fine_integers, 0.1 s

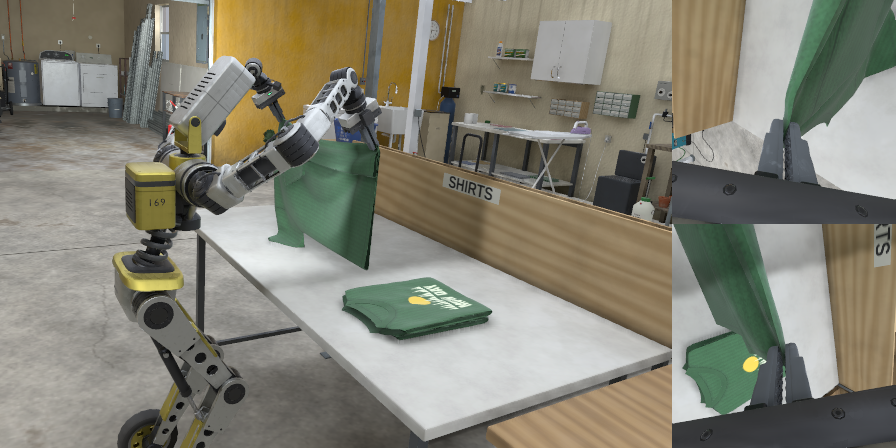R 494 -290 1241, 56 1 -83, 83 2 56, 5. L 484 329 1241, 56 1 -83, -83 -1 -56, 4. Base. Camera -441 -1682 1465, 49 83 -27, 87 -49 8
49354,-28955,124119,18644,19098,5839,550,48359,32907,124079,-18919,18734,-5688,435,0,0,0

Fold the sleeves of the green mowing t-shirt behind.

50972,-28956,122831,18755,19209,5694,716,49976,33005,122791,-19028,18843,-5540,606,-2,-2,-2
